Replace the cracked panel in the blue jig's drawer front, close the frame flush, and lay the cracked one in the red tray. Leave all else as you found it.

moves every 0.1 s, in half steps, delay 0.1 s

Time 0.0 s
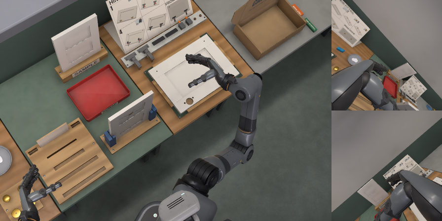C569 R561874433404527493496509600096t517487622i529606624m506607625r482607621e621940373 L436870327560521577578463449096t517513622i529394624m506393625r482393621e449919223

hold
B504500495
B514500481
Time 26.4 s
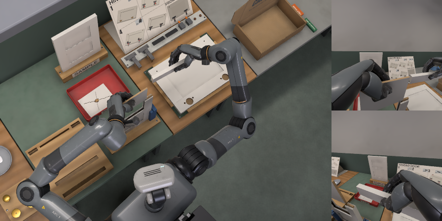C569 R547890445449578464439496579009t517532624i524558624m506556623r487556620e619919393 L505885404553570548556513418000t517463623i524446625m506447624r487449621e423890318

hold
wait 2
L500500500500500502500
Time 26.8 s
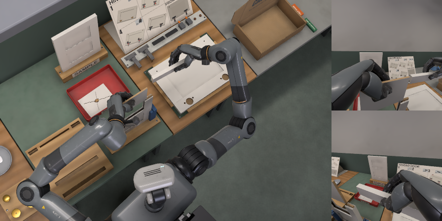C569 R547890445449578464439496579009t517532624i524558624m506556623r487556620e619919393 L505885405553570548556513418000t517462623i524446625m506447624r487449621e423890318

L500502500
L500506500502500501500e503510503
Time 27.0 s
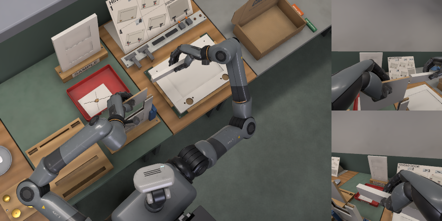C569 R547890445449578464439496579009t517532624i524558624m506556623r487556620e619919393 L505885405552571548556514418000t517462623i524446625m506447624r487449621e423890319

L500510500
L500510498
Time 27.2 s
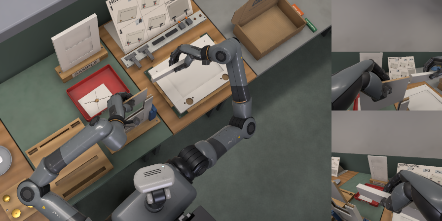C569 R547890445449578464439496579009t517532624i524558624m506556623r487556620e619919394 L505886405552570548556515418000t517462623i524446625m506447624r487449621e423891319

L500510498
L500512498
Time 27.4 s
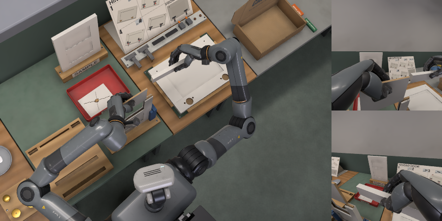C569 R547890445449578464439496579009t517532624i524558624m506556623r487556620e619919394 L505888405552570548556515418000t517462623i524446625m506447624r487449621e423892318

L500512500
L500510500
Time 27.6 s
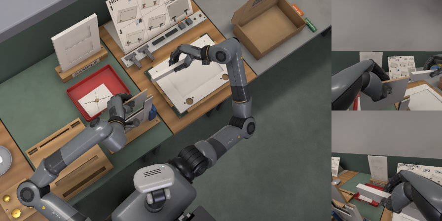C569 R547890445449578464439496579009t517532624i524558624m506556623r487556620e619919394 L505889405552570548556515418000t517462623i524446625m506447624r487449621e422893318

L500510500
L500508500
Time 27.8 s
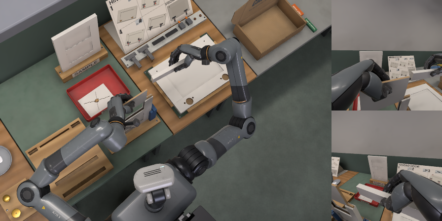C569 R547890445449578464439496579009t517532624i524558624m506556623r487556620e619919394 L505891405552570548556515418000t517462623i524446625m506447624r487449621e422893318

hold
L500500498
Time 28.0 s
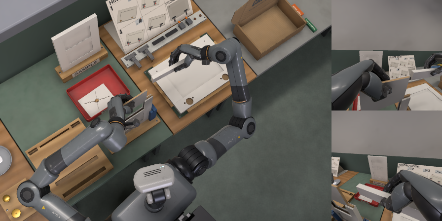C569 R547890445449578464439496579009t517532624i524558624m506556623r487556620e619919394 L505891405552570548556515418000t517462623i524446625m506447624r487449621e422893318

hold
hold
L500514500
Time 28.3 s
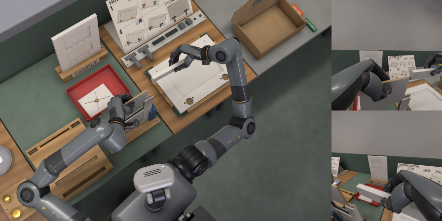C569 R547890445449578464439496579009t517532624i524558624m506556623r487556620e619919394 L505891405552570548556515418000t517462623i524446625m506447624r487449621e422893318

L500532500t504469485m500506497r501507496
L500546498
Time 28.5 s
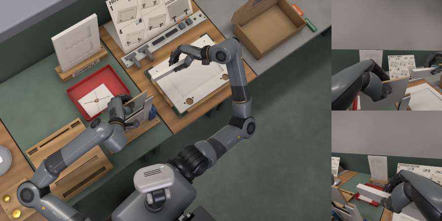C569 R547890445449578464439496579009t517532624i524558624m506556623r487556620e619919394 L506894405552570548556515418000t517463623i524446625m506447624r487449621e422895317

L498556499
L498558499
